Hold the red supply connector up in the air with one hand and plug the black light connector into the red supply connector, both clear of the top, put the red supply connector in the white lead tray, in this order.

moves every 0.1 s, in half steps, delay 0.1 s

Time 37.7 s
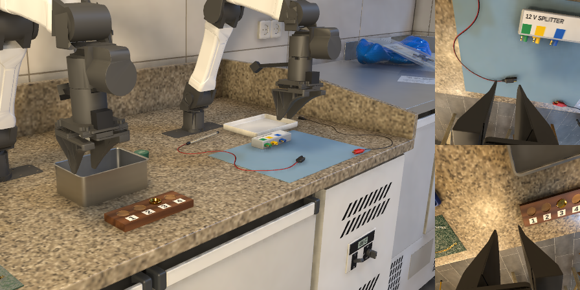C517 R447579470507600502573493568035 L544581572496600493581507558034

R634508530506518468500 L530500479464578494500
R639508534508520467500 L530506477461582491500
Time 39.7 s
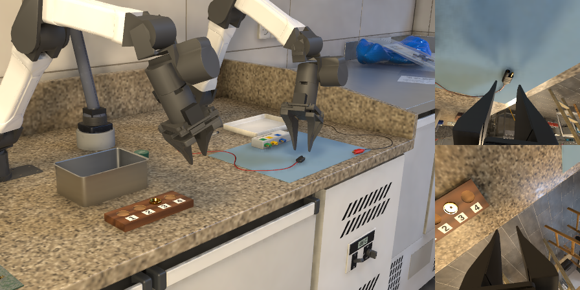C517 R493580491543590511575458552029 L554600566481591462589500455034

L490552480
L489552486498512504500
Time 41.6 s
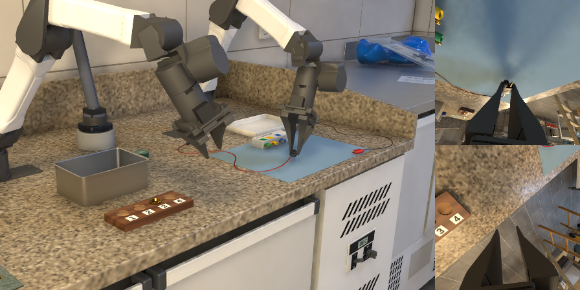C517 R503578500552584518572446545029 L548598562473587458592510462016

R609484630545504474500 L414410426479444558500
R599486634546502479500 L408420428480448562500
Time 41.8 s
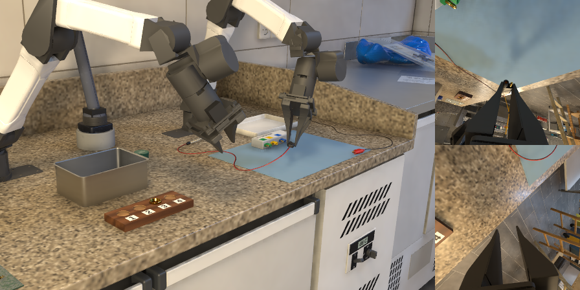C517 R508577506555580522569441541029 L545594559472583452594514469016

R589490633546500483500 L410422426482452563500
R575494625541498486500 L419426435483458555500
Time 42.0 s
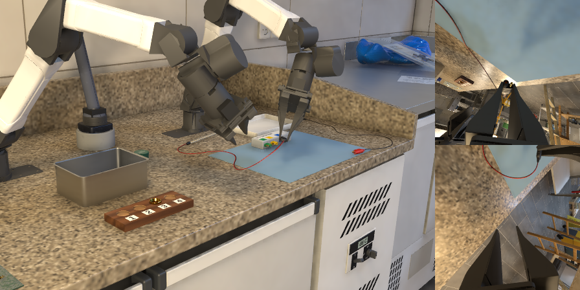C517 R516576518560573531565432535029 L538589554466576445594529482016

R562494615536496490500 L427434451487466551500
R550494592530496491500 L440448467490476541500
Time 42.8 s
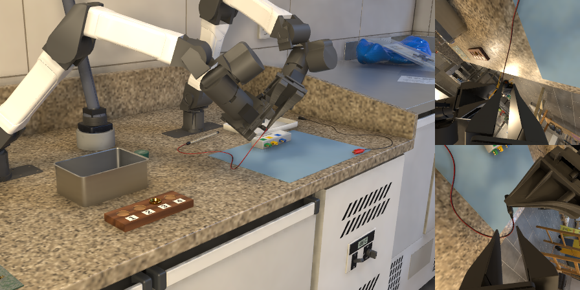C517 R524576537572552546555417508029 L527581547458564436585553497016

R521504503499498494500
R525508503492498491500
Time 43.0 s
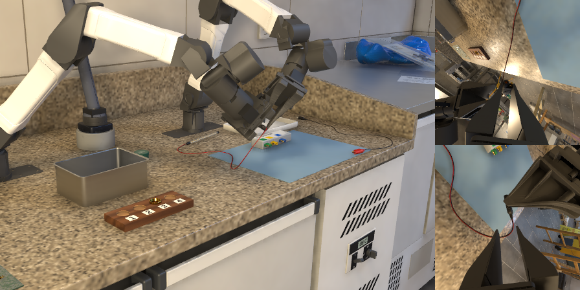C517 R524575537562565545561425524029 L527581547458563435584554498016

R530510510490496487500
R532514518489496486500
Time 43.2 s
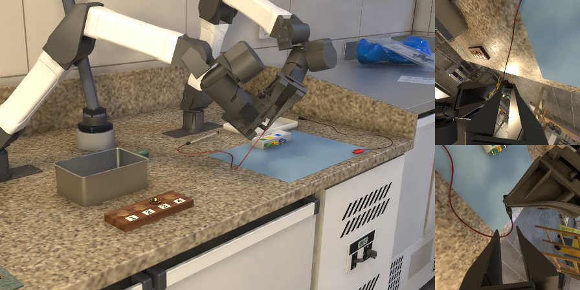C517 R525575537562564545561424524029 L527581547458563435584554498016

R536518525491496489500
R540522530495500491500
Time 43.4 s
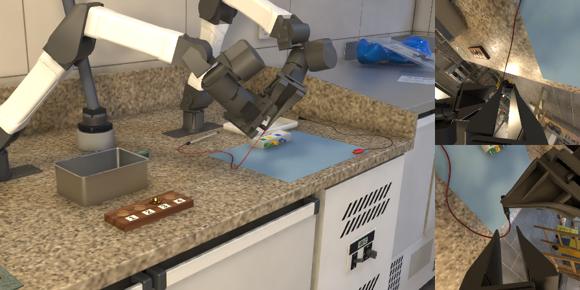C517 R526575538564563544559423526029 L527581547458563435584554498016

R538528531
R532534529498502497500
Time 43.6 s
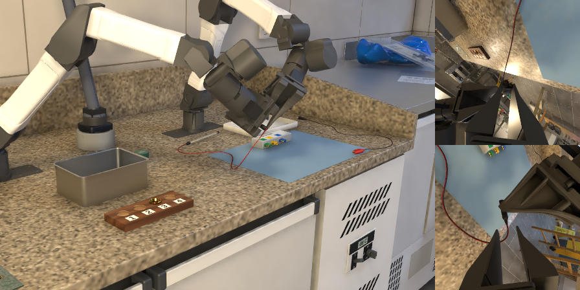C517 R527575540564563545557423527029 L527581547458563435584554498016

R523546530498504501500
R515558531500504507500
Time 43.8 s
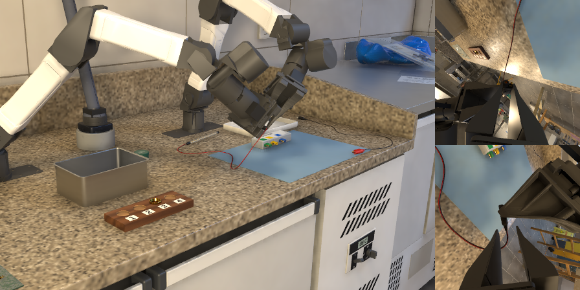C517 R528577543564563545557422528029 L527581547458563435584554498016

R511560526
R507558519
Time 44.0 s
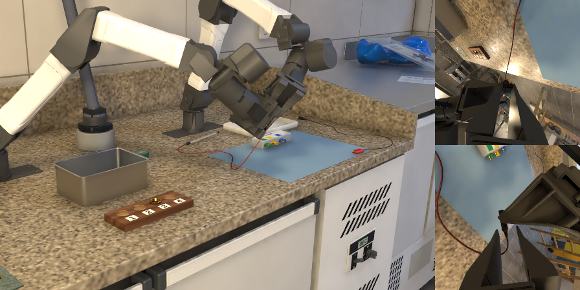C517 R529577545564562545556422528029 L527581547458563435584554498016

R505554511
hold
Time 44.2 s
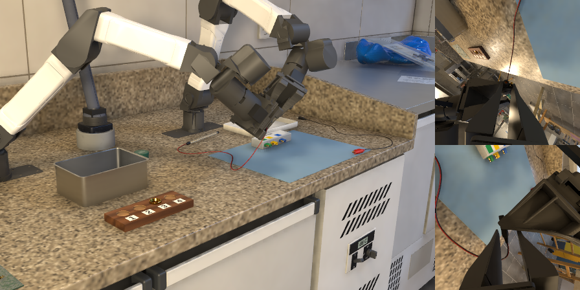C517 R529578546564563545557422528029 L527581547458563435584554498016

hold
L487480494
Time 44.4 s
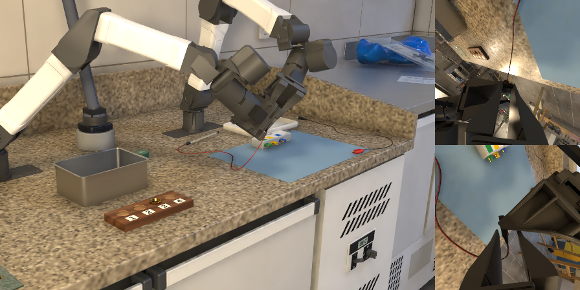C517 R530579546564562545556422527029 L527581547458564435584553498016

R501548506499502510471
hold
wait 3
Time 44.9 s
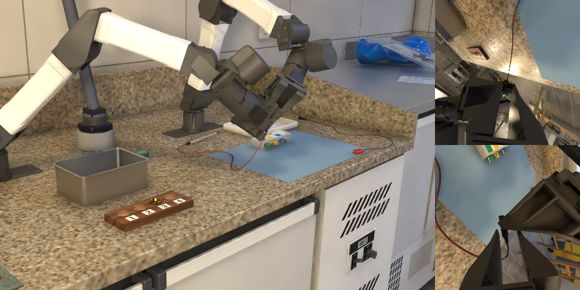C517 R530579546564562545556422527029 L527581547458564435585553498016

hold
R504542507
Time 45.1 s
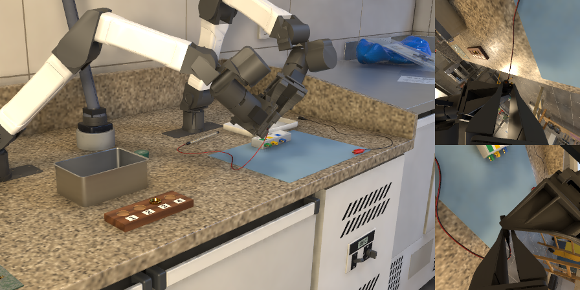C517 R529580546564563545557423527008 L528582547459564435585553498016

hold
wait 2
L484480493492502503511
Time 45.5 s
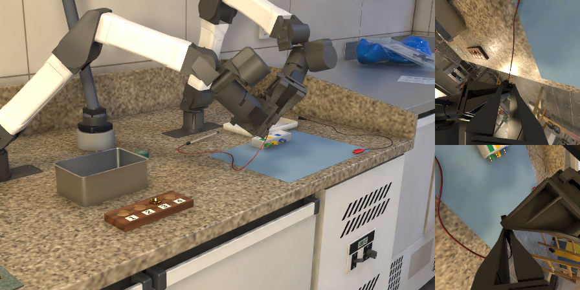C517 R529580546564563545557423527008 L528582547459564435585553498016

hold
hold
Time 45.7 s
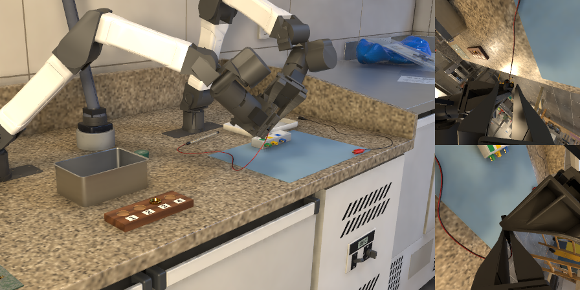C517 R529580546563563545558423527008 L527581547458564435584553498027

hold
L492476503
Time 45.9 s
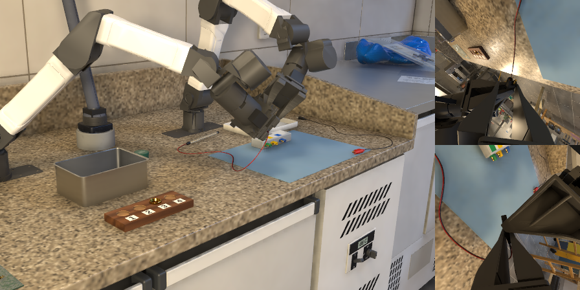C517 R529581547563564545558423528008 L527581547458563435584554498027

L498464515494502499500
L506458532499498498500
L512456546509492499500
L524464558522480505504
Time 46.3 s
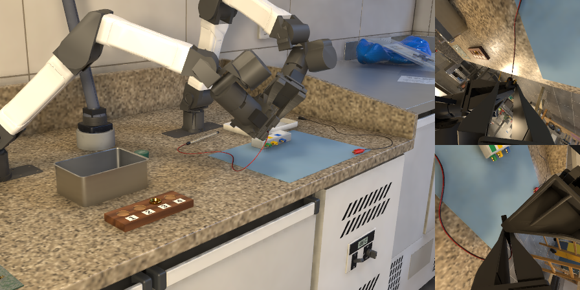C517 R529581547563563545558423528008 L528581548458564435584554499027

L540482560533470512500
L555498555543460516503
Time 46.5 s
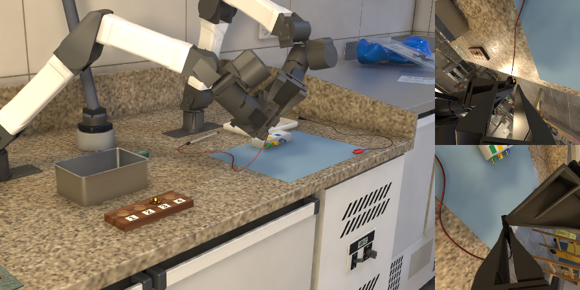C517 R529581547563563545558423528008 L528580551459564436583555502031

L566502549552448520500
L576510540556440522500
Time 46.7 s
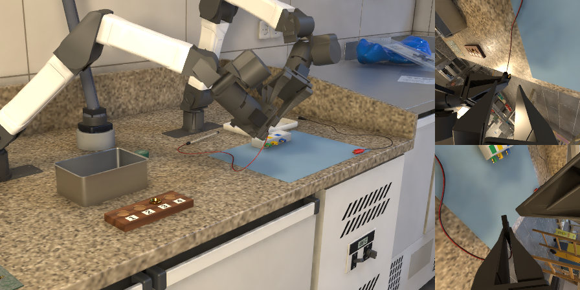C517 R529581547563563545558423528008 L532578554462568437582556511034

L580514535559434522500
L585516534558430521500
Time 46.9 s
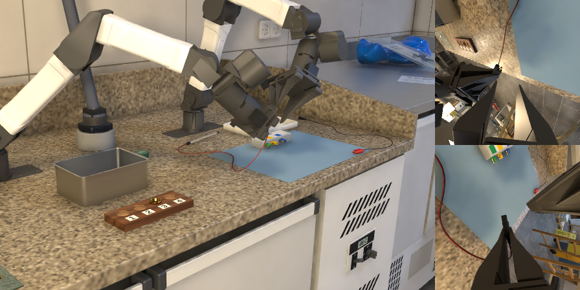C517 R529581547563563545558423528008 L537578556467572440578557526034

L586516536558426521500
L588520540557422519500
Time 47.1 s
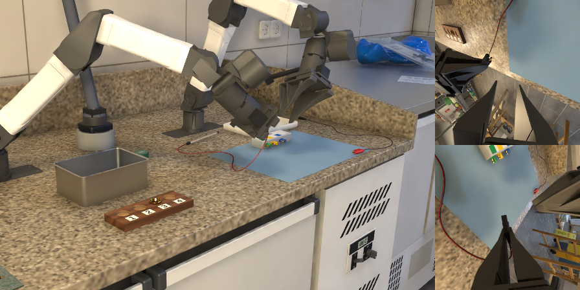C517 R529581547563563545558423528008 L544578558472578443570557543034

L589526541554420518500
L589528546553420517500
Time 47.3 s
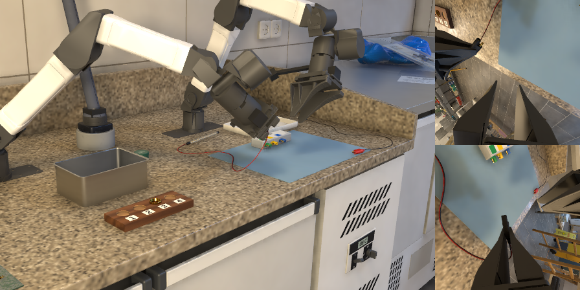C517 R529581547563563545558423528008 L550578559478583448560553559034

L589532548552418515500
L588534551549418514500
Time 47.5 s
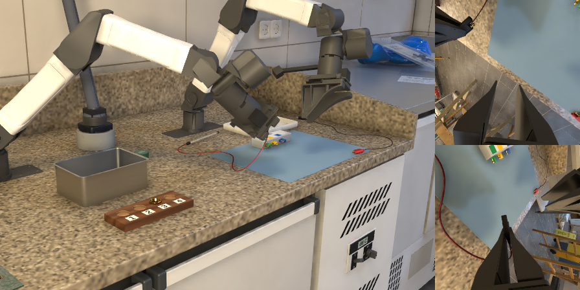C517 R529581547563563545558423528008 L557579561484587453547548574034

L585538553548416513500
L583542554546414509500
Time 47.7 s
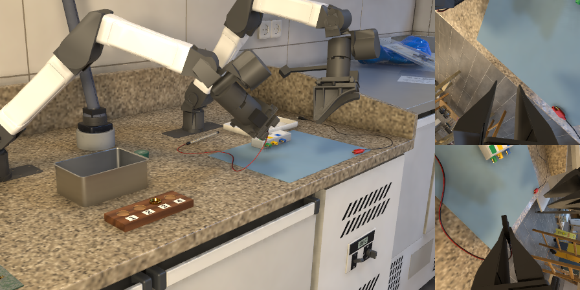C517 R529581547563563545558423528008 L563581564490591459532542585034

L584550552545414508500
L585554553543414504500
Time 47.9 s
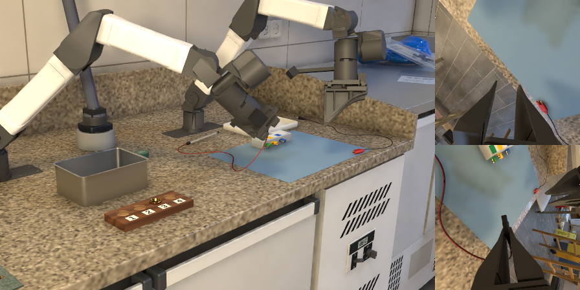C517 R529581547563563545558423528008 L569583567495594466516534593034

L587558557542412503500
L586562562539412502500
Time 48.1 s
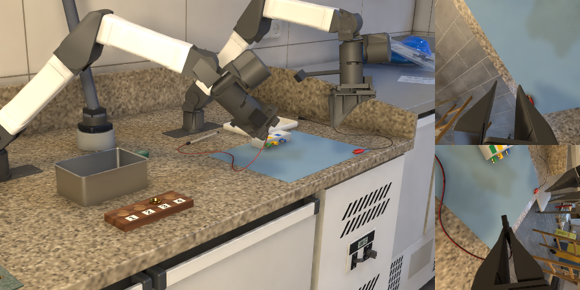C517 R529581547563563545558423528008 L577586570500597475494524597034

L584564568538414500500
L581562570535422500500
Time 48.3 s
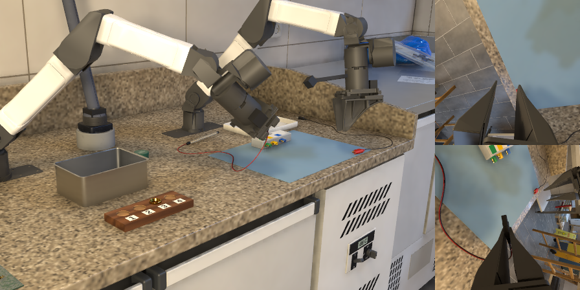C517 R529581547563563545558423528008 L581589573503598481480519596034

L572558566529432498500
L559550557525444499500
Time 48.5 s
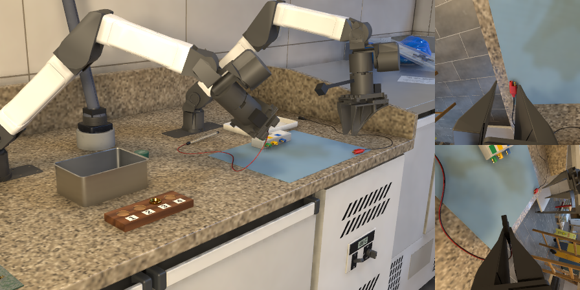C517 R529581547563563545558423528008 L587593577506599489463512592034

L543540546518458498500
L532532532513470499500
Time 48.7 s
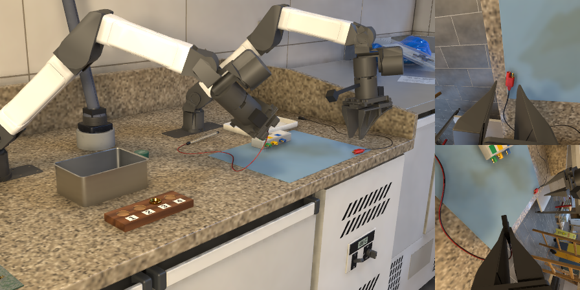C517 R529581547563563545558423528008 L592597582508600496449507585034

L520524521
hold
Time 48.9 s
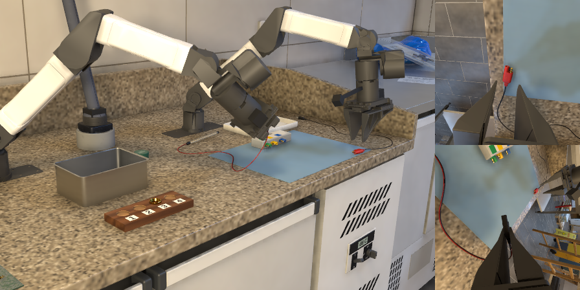C517 R529581547563563545558423528008 L593598583508600499444505583034

hold
hold
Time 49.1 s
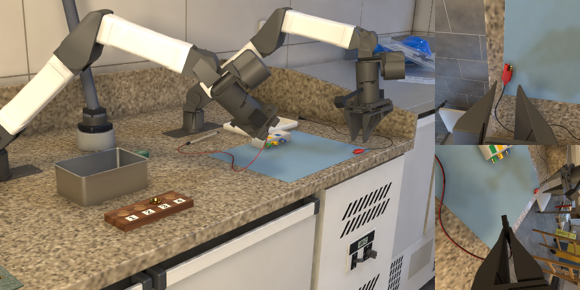C517 R529581547563563545558423528008 L594599584508600500442505581034

L507530500506496501500
L503544493
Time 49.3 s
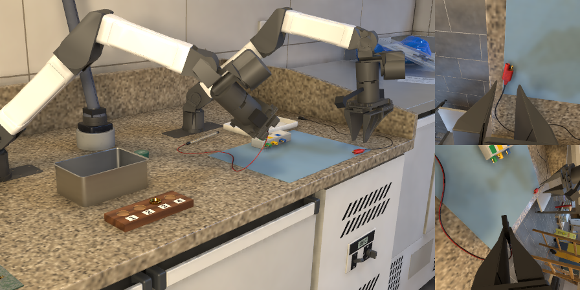C517 R529581547563563545558423528008 L594599584508600500442505581034

L488556496510498508500
L477562500512498516500
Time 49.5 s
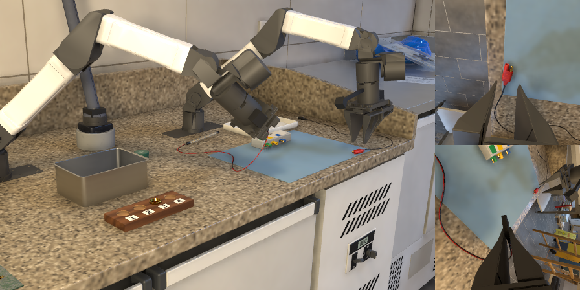C517 R529581547563563545558423528008 L594599584508600500442504581034

L481556500511498514500
L491548496509498511500
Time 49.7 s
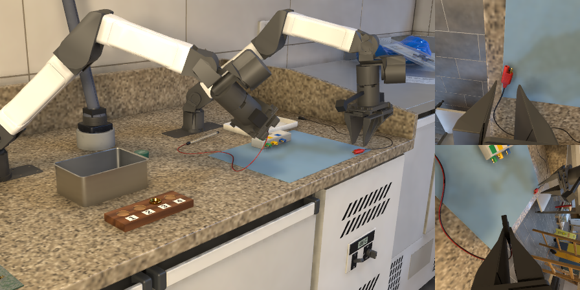C517 R529581547563563545558423528008 L593602583507600501442503581034

L499538498
L504528500
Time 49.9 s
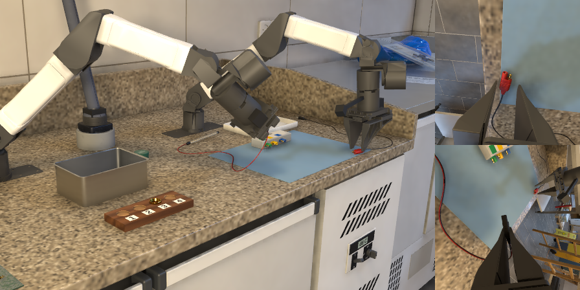C517 R529581547563563545558423528008 L593605583504600503442500581034

L507518500
L507514500504498500466
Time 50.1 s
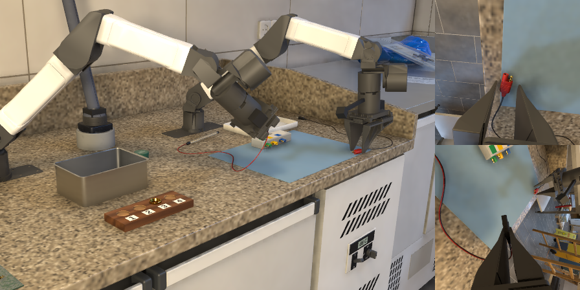C517 R529581547563563545558423528008 L593606583503600503442500581034

hold
hold
